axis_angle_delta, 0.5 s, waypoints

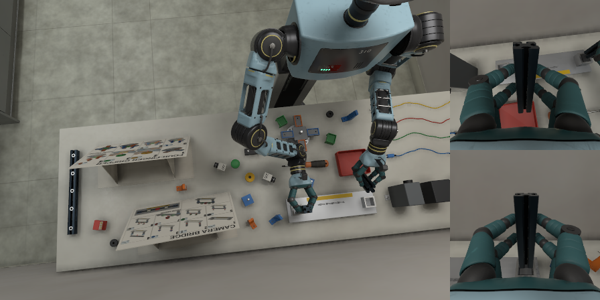R 542 -104 148, 100 0 1, 0 -100 0, 23, tips 19 -18 131, 19 21 131, -19 21 131, -19 -18 131. L 464 138 181, 70 -11 -71, -15 -99 0, 23, tips 19 19 130, 19 -20 130, -19 -20 131, -19 19 131. Base. Camera 562 -422 1315, -23 3 -97, 10 99 1

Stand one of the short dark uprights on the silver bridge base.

right position: -0.4 0.1 -2.1; rotation: -0.95 -0.18 0.27 0.1; gripper: 0.8; thumb: 0.0 3.0 -1.5; index: 0.0 -4.7 -3.3; middle: 0.0 -4.6 -3.2; ring: 0.0 4.3 -3.0
left position: 0.0 0.0 0.0; gripper: 0.8; thumb: 0.0 -2.7 -1.2; index: 0.0 4.4 -3.1; middle: 0.0 4.7 -3.6; ring: 0.0 -4.4 -3.0
base: 0.0 0.0 0.0
